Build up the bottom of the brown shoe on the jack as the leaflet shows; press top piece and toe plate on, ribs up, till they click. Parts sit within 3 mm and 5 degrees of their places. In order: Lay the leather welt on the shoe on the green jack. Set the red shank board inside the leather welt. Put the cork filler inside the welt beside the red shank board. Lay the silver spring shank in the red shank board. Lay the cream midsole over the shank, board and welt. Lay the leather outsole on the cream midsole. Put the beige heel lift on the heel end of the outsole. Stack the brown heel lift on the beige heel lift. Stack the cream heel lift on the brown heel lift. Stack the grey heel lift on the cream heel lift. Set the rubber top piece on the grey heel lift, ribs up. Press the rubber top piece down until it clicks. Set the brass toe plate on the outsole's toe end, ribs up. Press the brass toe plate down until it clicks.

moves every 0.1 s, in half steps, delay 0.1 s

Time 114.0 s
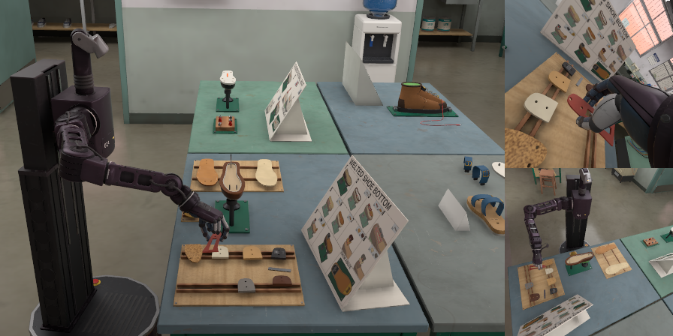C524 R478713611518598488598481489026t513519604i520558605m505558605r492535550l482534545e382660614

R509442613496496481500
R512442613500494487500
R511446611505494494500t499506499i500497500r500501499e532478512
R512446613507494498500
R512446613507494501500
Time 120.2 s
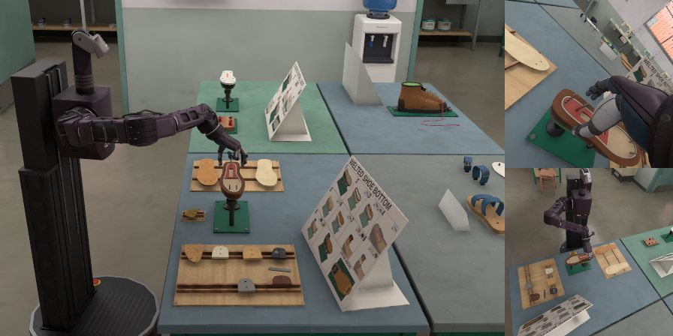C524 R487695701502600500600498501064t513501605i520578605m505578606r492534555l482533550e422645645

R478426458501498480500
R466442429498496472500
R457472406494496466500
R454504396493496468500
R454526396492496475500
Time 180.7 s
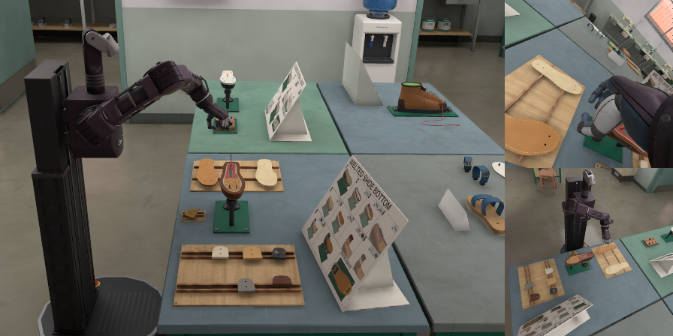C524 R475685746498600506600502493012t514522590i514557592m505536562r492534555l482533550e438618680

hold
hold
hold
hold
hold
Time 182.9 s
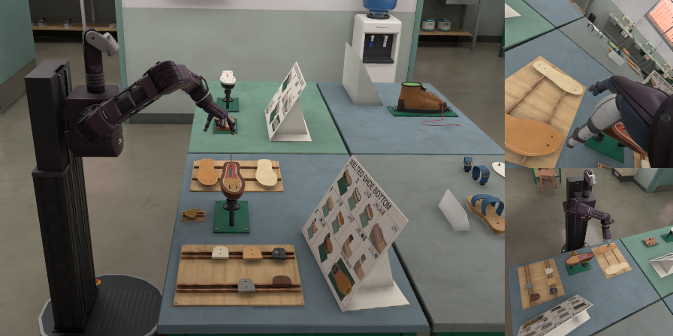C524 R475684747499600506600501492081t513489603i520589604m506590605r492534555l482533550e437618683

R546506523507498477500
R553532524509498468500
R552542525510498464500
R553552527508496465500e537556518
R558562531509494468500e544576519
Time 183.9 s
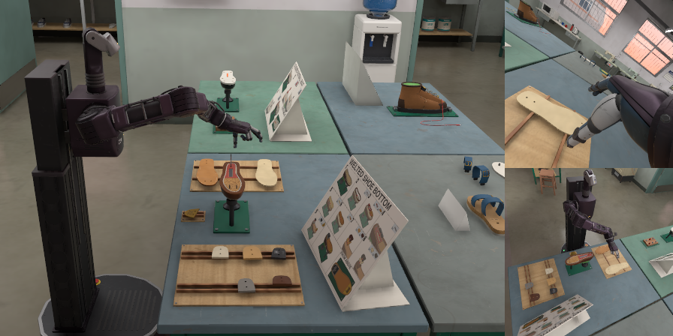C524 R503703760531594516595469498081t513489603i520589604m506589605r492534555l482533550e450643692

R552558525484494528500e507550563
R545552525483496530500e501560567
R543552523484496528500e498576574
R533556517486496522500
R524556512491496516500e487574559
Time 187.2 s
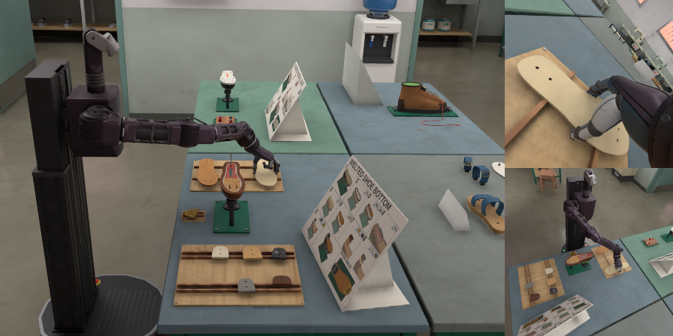C524 R519735767502600500600498505069t513498604i520578605m505581605r492534555l482533550e447678718

Rt500510501i500499500m500497500r500500499l500500499
Rt500515501i500497501m500494500r500500497l500500498
Rt500515501i500494501m500493500l501500498
Ri499493501m500492500l501500498
Rt500513500r500500498l501500498
Rr500500498
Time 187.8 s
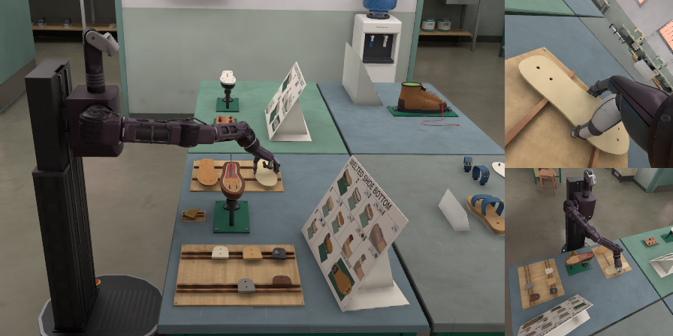C524 R519735767502600500600498505066t513501605i520578606m506581605r492534552l483533547e447678718

Ri500493500r500500498l500500498
hold
R500496500r500500498l500500498
R500488500
R497474500
R497456500r500501499l500501499e506484481
R497438497501500498500e510476472
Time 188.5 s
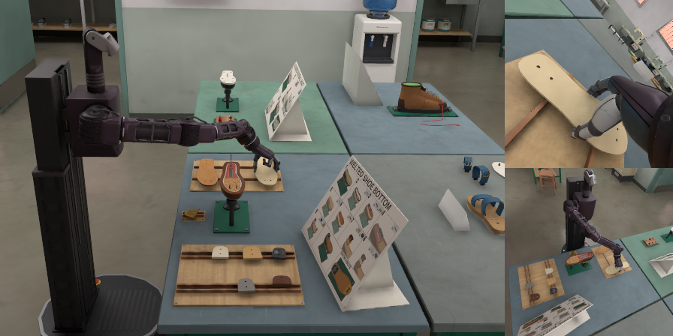C524 R519732767502600500600498505066t513500604i520578605m506581605r492533549l482533544e448676718

R494416492504498493500
R491400482506498487500
R485392469510500479500t501514501r499501499l500501499
R478394455513500472500
R471402441514500468500e503444379
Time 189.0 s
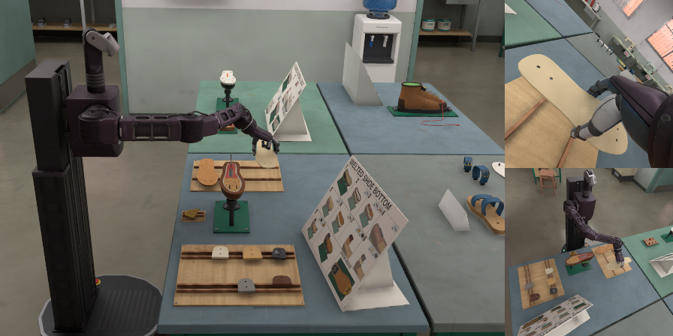C524 R517708762515599506599484506066t513500605i520578605m506581605r491535548l482535543e453665698

R466412432513498469500
R464422422508498475500r500501499
R462428415504500480500
R461438410498500490500
R461446407494500498500e465464408
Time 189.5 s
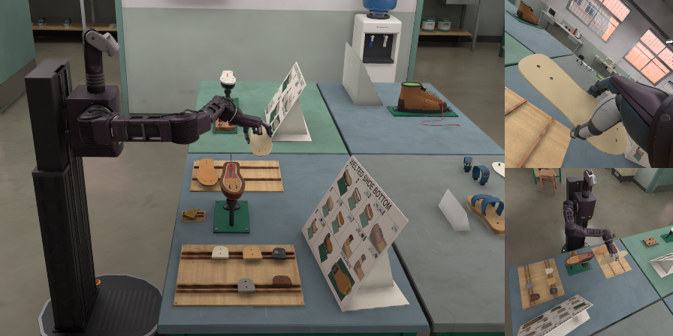C524 R509689743535593512593464505066t513500605i520578605m506581605r491536547l482535543e449656672

R461452404493500502500e457452411
R458456401492502504500e452456415
R457462399491502508500e446462418
R459466400488500514500e440458423
R459470397489500522500e436458430
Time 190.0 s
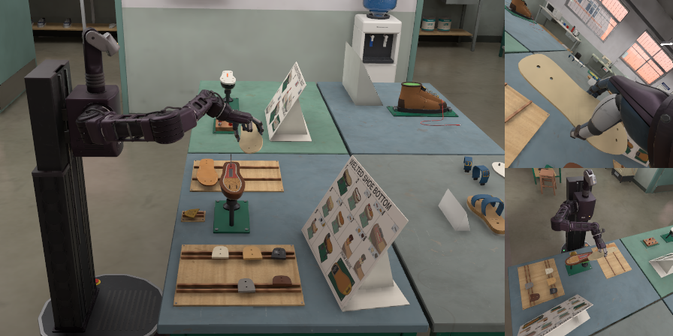C524 R501679721533594507594467506066t513500605i520578605m506581605r491536547l482535543e440648655

R460474395490500528500e438470437
R461482394491500532500e437476441
R461492394493500533500e437482447
R464510404497500529500e442498451
R466528416499500523500
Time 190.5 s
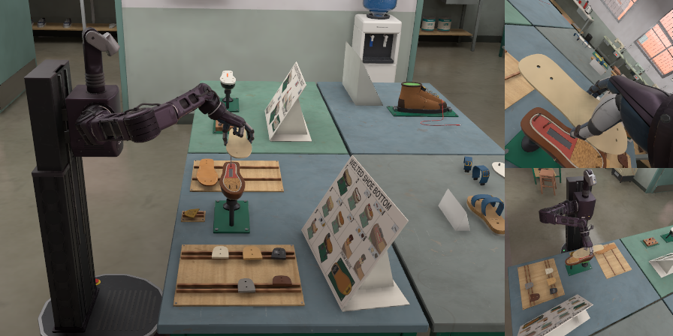C524 R490676692508600500599492508066t513500605i520578605m506581605r491536547l482535543e422641637

R478546445498500514500
R489552470
R495544490
R498528499
R499514502
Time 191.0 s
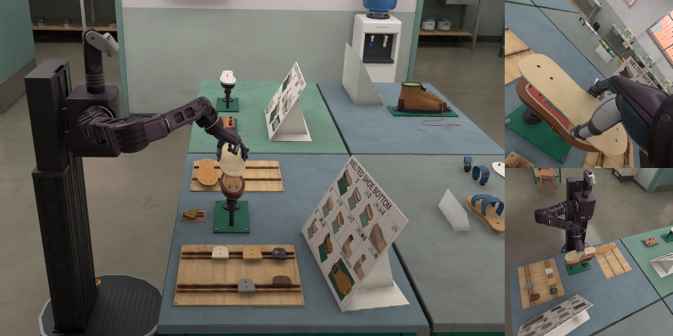C524 R487686684502600499600498508066t513500605i520578605m506581605r491536547l482535543e418646632

hold
hold
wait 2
R497502503499500502500
R499508504496500502500
R499518504
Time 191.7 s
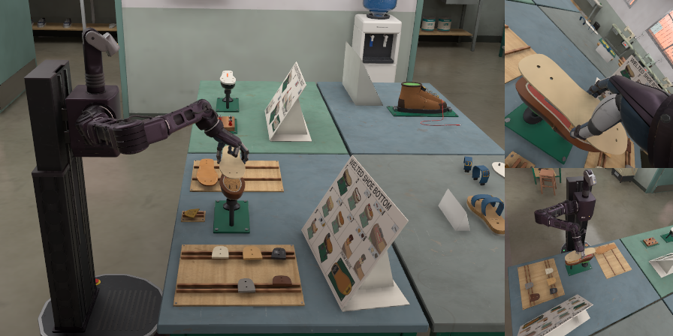C524 R487687684501600499600499508066t513500605i520578605m506581605r491536547l482535543e419647632

R499528504494500500500
R499536502
R499540502
R499534502
R497528503
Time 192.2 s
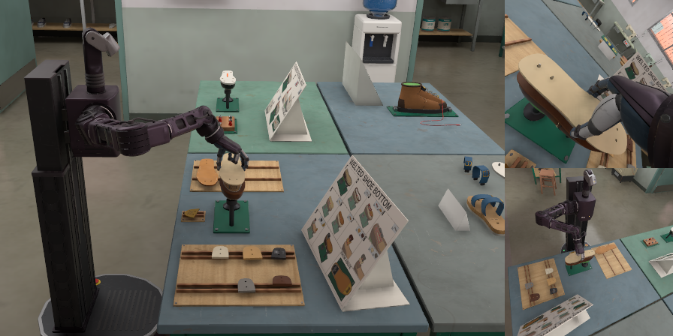C524 R487695684501600496600500508066t513500605i520578605m506581605r491536547l482535543e420650632

R497520503
R499514502
hold
R499500502
hold
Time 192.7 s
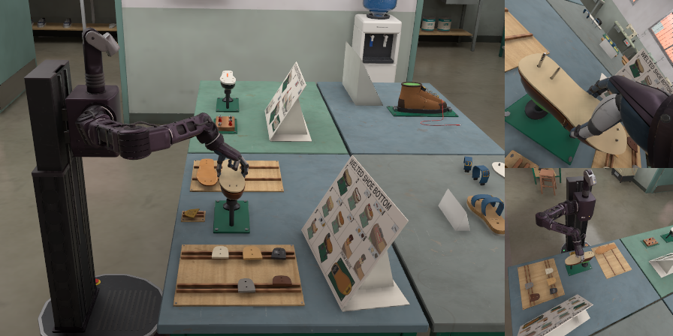C524 R487699684501600496600500508066t513500605i520578605m506581605r491536547l482535543e420651632

hold
Rt500507500i500497500m500496500
Rt501500500i500499500m500499500
Rt500498500i500502500m500502500
Rt500496500i500504500m500504500
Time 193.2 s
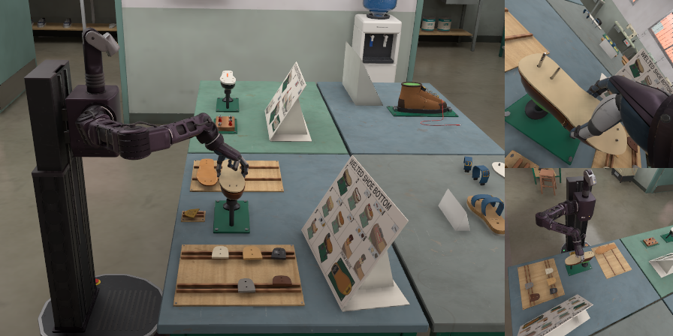C524 R487699684501600496600499508068t513499605i520578605m506581605r491536547l482535543e420651632

Rt500494500i500508500m500507500r500500501l500500501
Rt500495500m500504500r500497503l501498502
Rr500498505l500498504
Rr500499503l500499503
Rt499500500r500500502l500500502
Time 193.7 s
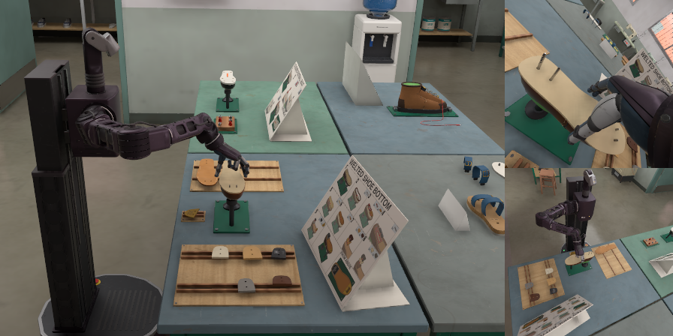C524 R487699684501600496600499508081t513493604i520587605m506587605r492533551l482533546e420651632

Ri500499500r500501503l500501503
hold
Rr500501503l500500501
Rr500500502l500500501
R499498502t500497499i500504499m500503500
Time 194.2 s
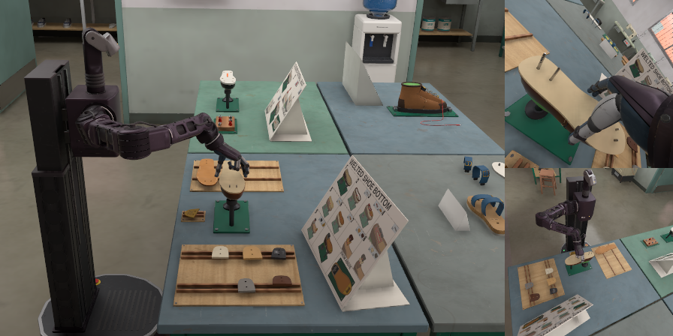C524 R487699684501600496600499508081t512493604i520586605m506587605r492534555l481534549e420651632

R499488502e497490500
R497476503e496486499
R498458509l501499500e499478504
R493446518501500496500
R485440542502500488500
R475448570503500481500l500500501
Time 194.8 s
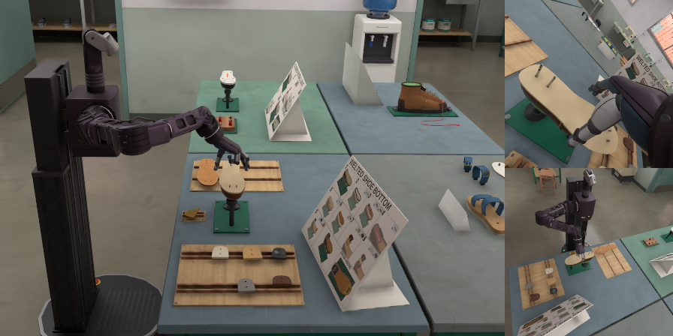C524 R487693685502600496600499508081t512490603i520590604m506590605r492534555l482533549e420648632

R468468593504498477500
R463486605508498472500e531474534
R462502610510496472500e537462547
R462512610512496476500e542448562
R464520608513498485500e548444580
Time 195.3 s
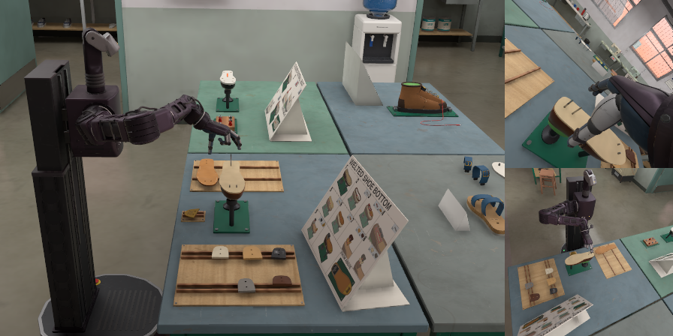C524 R479686709524597502597476509081t512490603i520590604m506590605r492534555l482533550e428638643

R464524608512498492500e548438598
R466528605511498499500e543440613
R466532605509498502500e541450619
R467536603508498506500e536464625
R469540602505498510500e530478625
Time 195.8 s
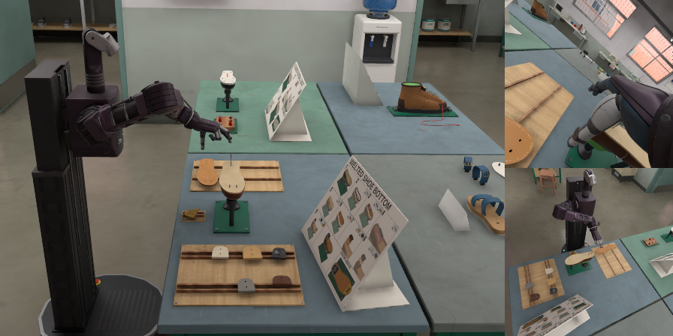C524 R472692732528595511595471508081t512490603i520590604m506590605r492534555l482533550e437627664

R473546597500498516500e527496620
R472556595493498520500e528516613
R475566589488498524500e526532606
R477576580487498525500e522544597
R483584564486498522500e526568577
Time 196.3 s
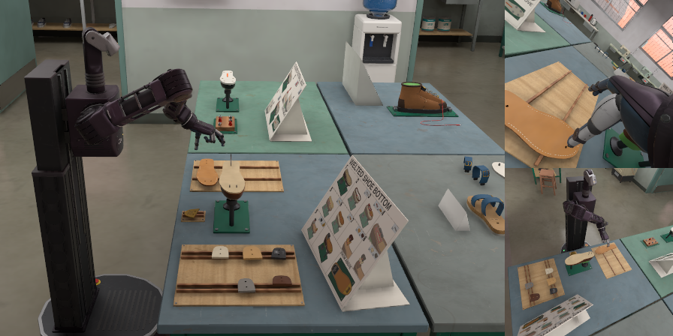C524 R464706758512599507599487510081t512490603i520590604m506590605r492534555l482533550e445630698

R488586548489500517500e533594544
R492578528492500512500e531600519
R495564512e522584505
R497544503e514562496
R497528500e508546496
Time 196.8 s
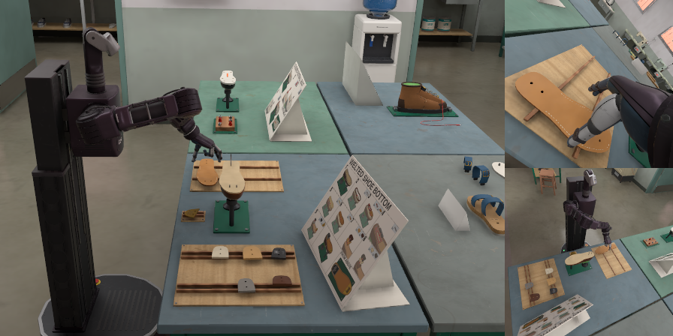C524 R461724766501600500599499511081t512490603i520590604m506590605r492534555l482533550e450647705

R499514502
hold
hold
hold
hold
R498512499
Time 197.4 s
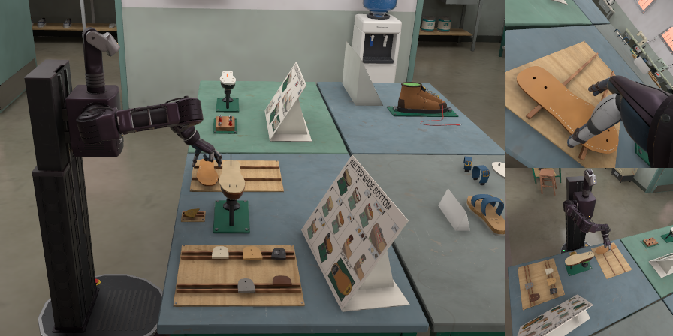C524 R461728766501600500599499511081t512490603i520590604m506590605r492534555l482533550e451653704

R500524500e503526500
R499530502e504536498
R499530502e503530500
R497522500498498499500
R497516500
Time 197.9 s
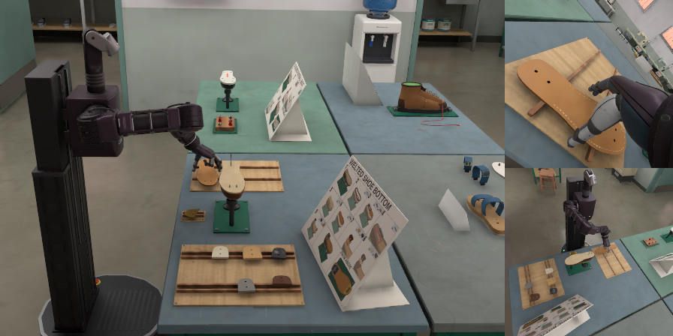C524 R461734766501600500599499511081t512490603i520590604m506590605r492534555l482533550e452659704

hold
hold
hold
Rt500509501i500495501m500495500
hold
Rt500508501i500493501m500495500
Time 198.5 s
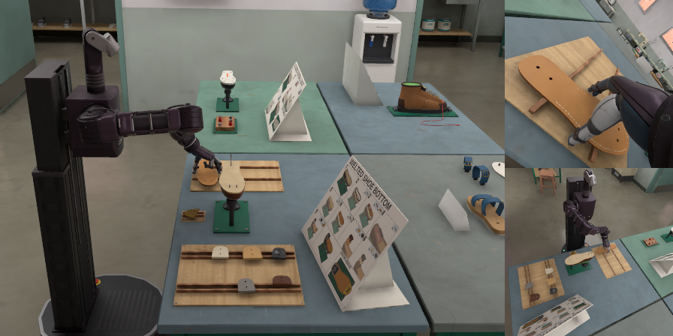C524 R461735766501600500599499512077t513496604i520585605m506586605r492534555l482533550e452660704

Rt500505500i500494500m500495500
Rt500505500i500495500m500495500
Rt500505500i500496500m500495500
Rt500502500i500499500m500499500
Rt500506500i500497500m500498500l500500499
Rt500512501i499495501m500495500r500500498l501500498
Rt500514501i499494501m500494500
Rm500493500r500500498l501500498
Rt500514500i500492500m500492500r500500498l501500498
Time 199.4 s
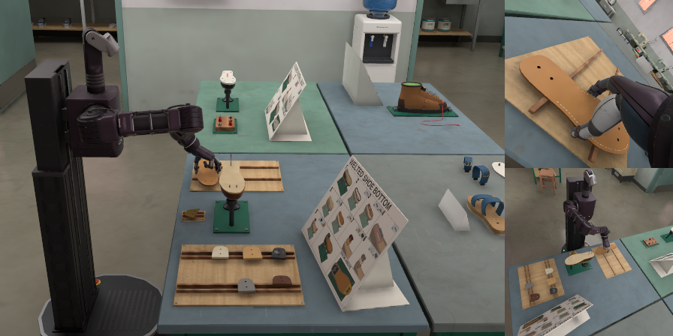C524 R461735766501600500599499512066t513502605i520579605m506582605r492534553l483533548e452660704

Rr500500498
R500500500r500500498l500500498
hold
Rt501514500m499493500r500500498l500500498
hold
hold
Rr500500498l500501498
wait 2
R499490502
R497476500m500493500r500501499l500501500
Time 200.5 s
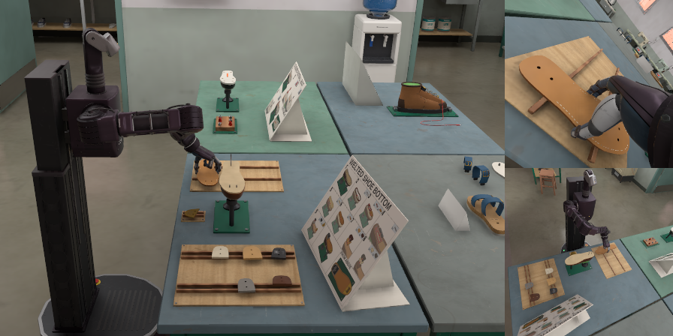C524 R461735766501600500599499512066t513501605i520578605m505582605r492534548l482534543e452660704

R498454499e496454499
R498436499501500498500e490428502
R501414496504502495500e482398500
R501400490508502491500r499501499e472384490
R502388479513500485500e464384472
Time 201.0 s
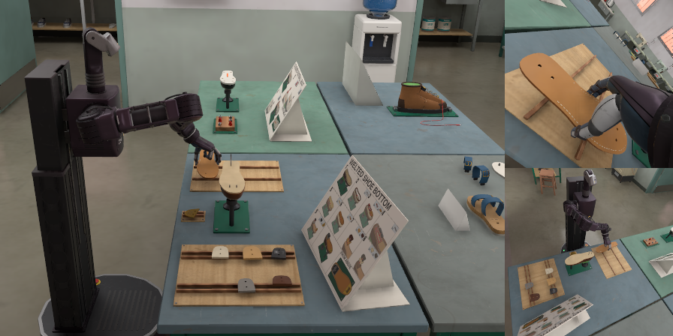C524 R462723765503600501599497511066t513501605i520579605m505582605r492535548l482535543e450647704

R504388467514500480500e465406449
R509392452514500478500e467426428
R512398442514502478500e467442415
R517408430510502479500e456436413
R521418423504502483500e443434415
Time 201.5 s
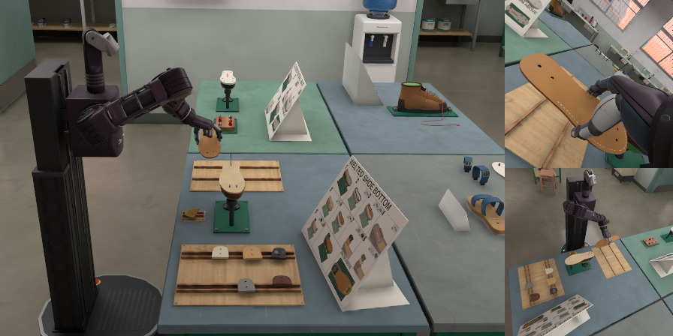C524 R464697757519597513598480510066t513501605i520578605m505582605r491536547l482535543e442625691

R524428413499502489500e440446410
R526438407495502493500e447476395
R530450400493502496500
R533460397490504499500
R534466395489504504500
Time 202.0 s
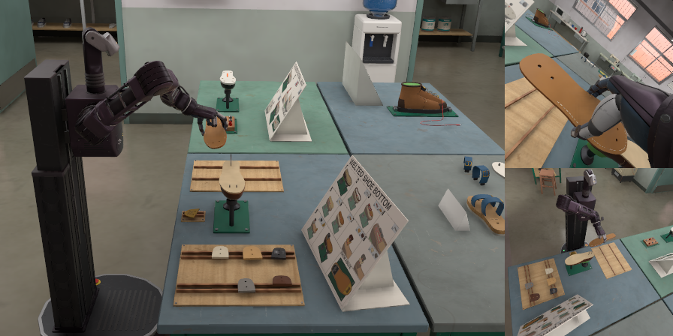C524 R472679732528595512595471508066t513501605i520578605m505582605r491536547l482535543e427616662

R534472395489502507500
R535478393488502514500e453530416
R535484391489502519500e460538427
R536490389489502525500e472550434
R536502392492502525500
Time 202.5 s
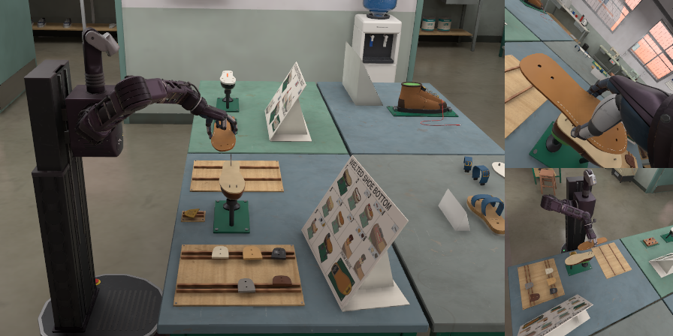C524 R480674708520598504598480509066t513501605i520578605m505582605r491536547l482535543e418621645

R533522402493502523500
R529538417497500519500e496554465
R518552445498500512500
R510554469
R502544491
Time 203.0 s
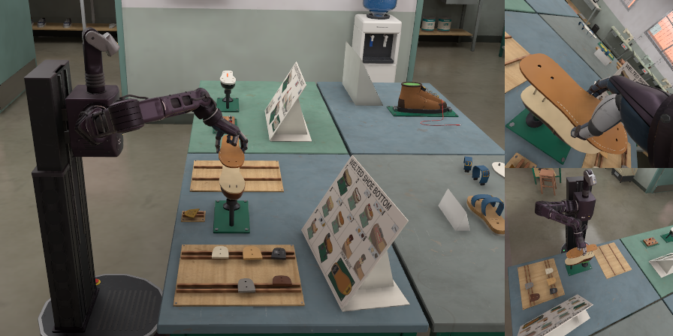C524 R487680686502600500600498508066t513501605i520578605m505582605r491536547l482535543e415634635

R499528502500500500500
R497514503
hold
hold
R499498502
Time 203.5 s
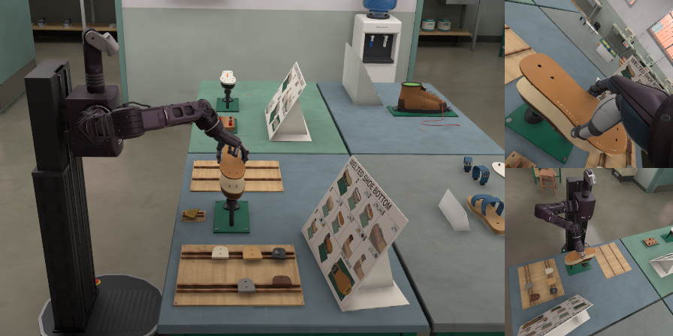C524 R487687684501600500600499508066t513501605i520578605m505582605r491536547l482535543e416637634

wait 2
R497500503497500500500
R497506503494500500500
R499514504493500499500
R499524504493500499500
R497534503
R499538502e510528495
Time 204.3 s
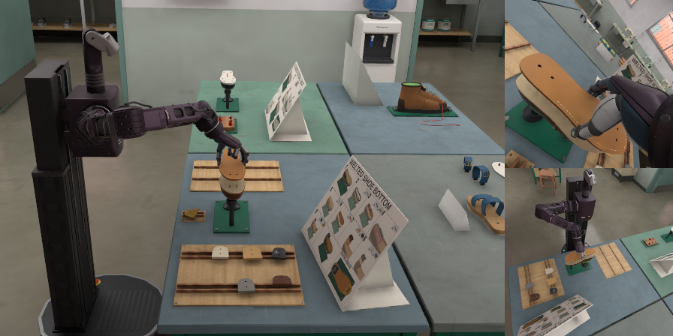C524 R487691684502600496600499508066t513501605i520578605m505582605r491536547l482535543e418638634

R500534500t499514500i499493501m501493500r500501500
R499528502
R497520503
R497514503
hold
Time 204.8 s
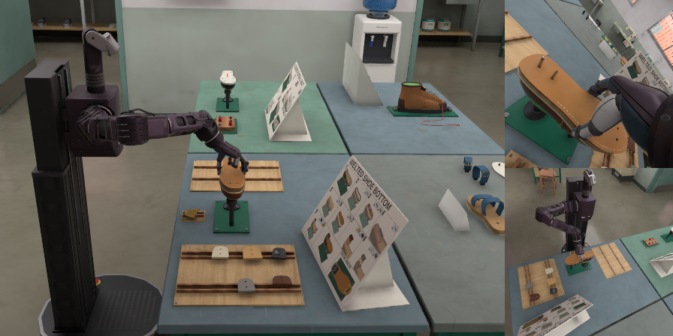C524 R487698684502600495600499508066t512501605i520579605m506582605r491536547l482535543e419642634

hold
hold
Rt501510500i499495500m499495500
Rt500503500i500498500m500498500
Rt500499500i500501500m500501500
Rt500497500i500503500m501503500
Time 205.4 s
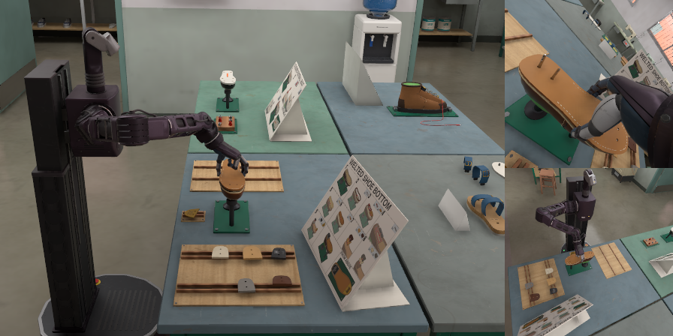C524 R487699684502600496600499508068t512500604i520579605m506582605r491536547l482535543e419642634

Rt500496500i500505500m500505500
Rt500493500i500506500m500506500r500498502l500500501
Rm499502500r500499502l501498503
Rr500498505l501498505
R499498502r500499503l500499502
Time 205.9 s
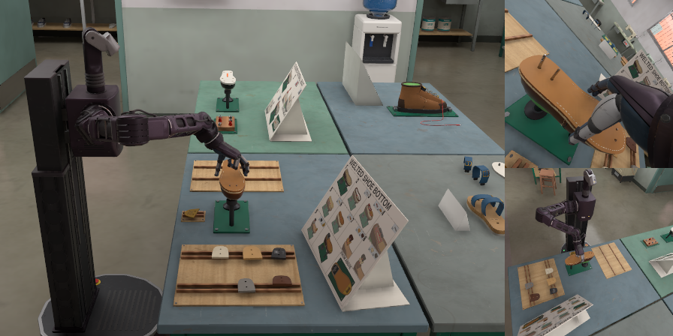C524 R487699684502600496600499508081t512492604i520586605m506587605r491535550l482533546e419642634

R499494502t501500500r500500502l500500501
R499486502r500500502l500500501
R499472502
R499458502
R499450502r500500502l500500501
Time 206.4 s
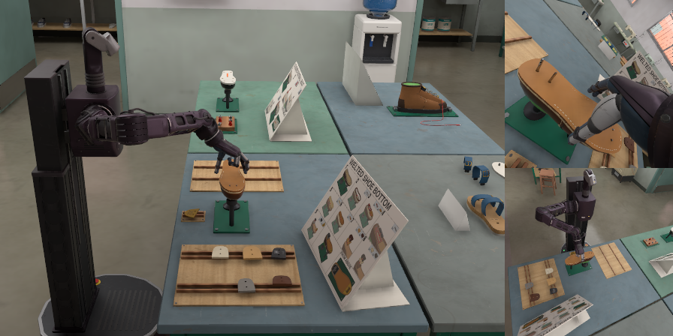C524 R487694684502600496600499508081t513492604i520586605m505587605r491534553l482533548e418641634

R497448503l500500501
R497456503l500500501
R500468503499500502500r500500501l501500501
R499482502
hold
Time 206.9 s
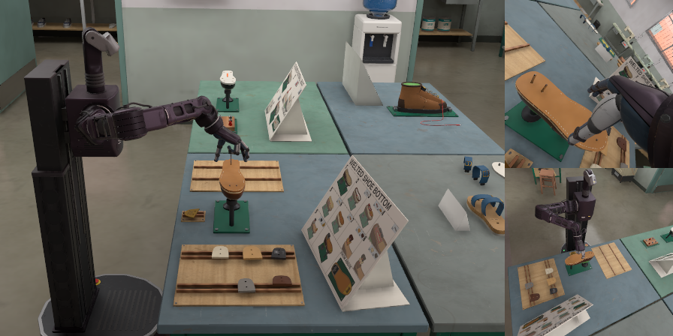C524 R487685684501600495600499508081t513492604i520586605m505587605r491534555l482533549e417638634

hold
hold
B500498501
B499492503
B497483507
B495474510
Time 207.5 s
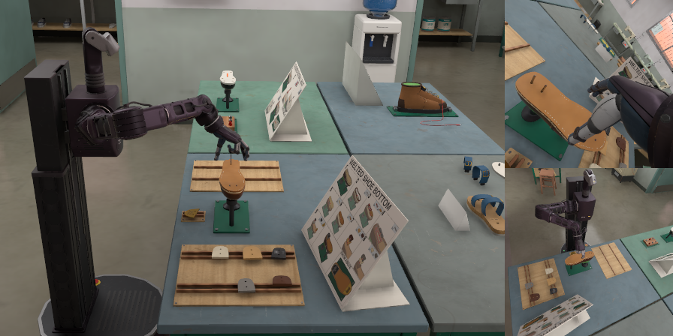C524 R487685684501600495600499509081t513492604i520586605m505587605r491534555l482533550e418638631

B493465514
B492457517
B492451519
B491446521
B490442523
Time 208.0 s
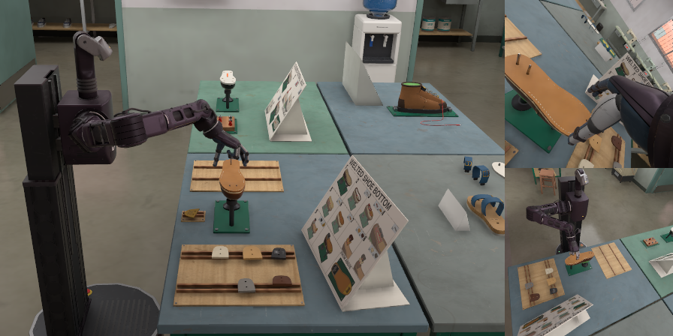C524 R487685671501600495599499514081t513492604i520586605m505587605r491534555l482533550e420638617

B490438525
B490437525
B489436525
B489437525
B490441523
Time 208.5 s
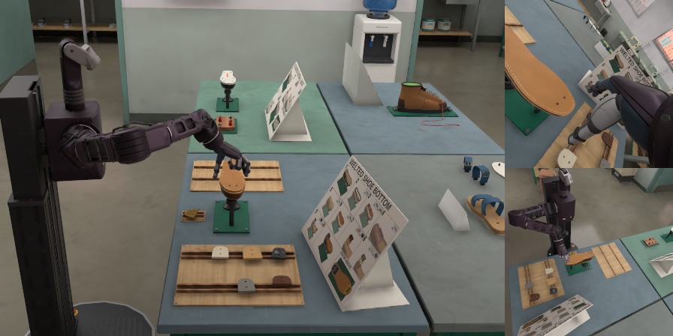C524 R488685648502600495597499523081t513492604i520586605m505587605r491534555l482533550e428638586

B491445522
B492450520
B492456518
B493463514
B495471511
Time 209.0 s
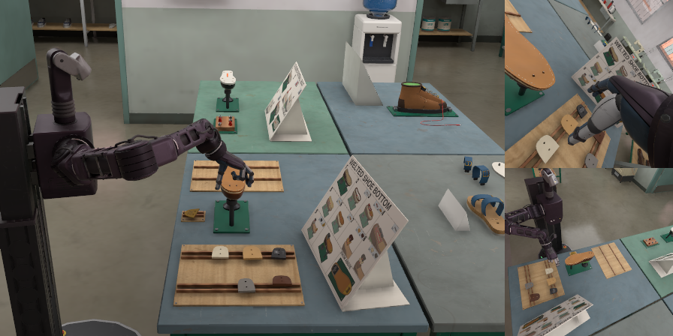C524 R491685631502600496595499530081t513492604i520586605m505587605r491534555l482533550e435637566

B497480508
B498490504
hold
hold
hold
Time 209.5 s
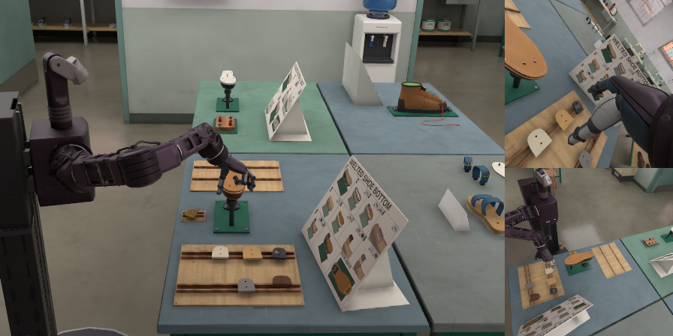C524 R491685627502600495595499532081t513492604i520586605m505587605r491534555l482533550e436637562

hold
hold
hold
hold
R510488498498492499500t500502500i500498500
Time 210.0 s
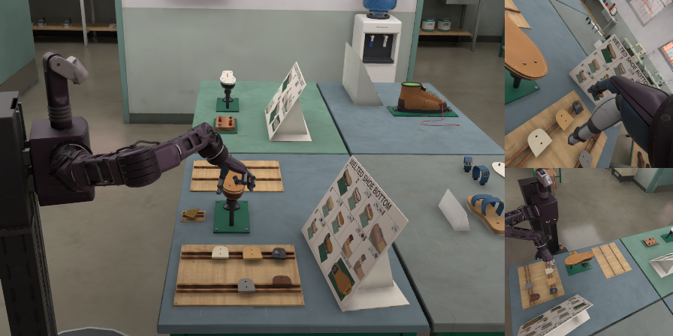C524 R491685627502600496595499532081t513492604i520586605m505587605r491534555l482533550e436638561

R523478491497484497500t500507502i500497501m500497501
R534482487497476497500t500502500i500499500m500499500
R536498486494470498500i500499500m500498500
R532518487494464498500
R526532491494462495500
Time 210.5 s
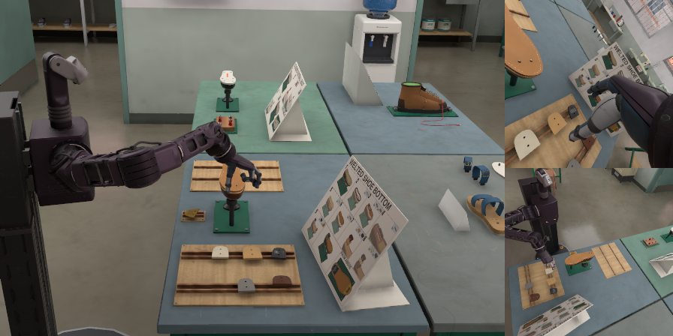C524 R498683624504600493588500548076t513496605i520584605m505585605r491534555l482533550e437640561

R519542493494462495500
R511546496494460495500
R507548498494460495500
R504548498495460493500
R504550498495462493500e502526494
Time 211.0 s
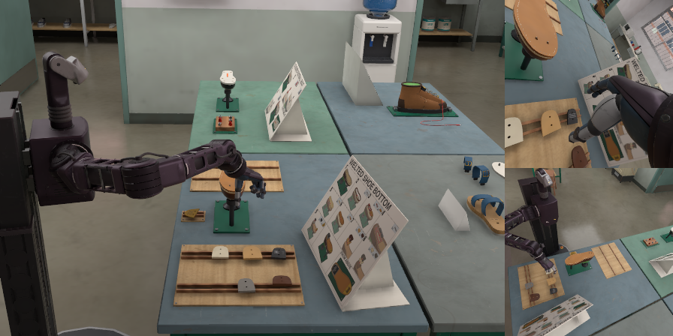C524 R503693623511599491567500574077t513495604i520584605m505584605r491534555l482533550e438647560

R501550498496462492500e504522498
R500550500496460492500
R500550500498460493500
R501548498498460493500
R500550500498460493500
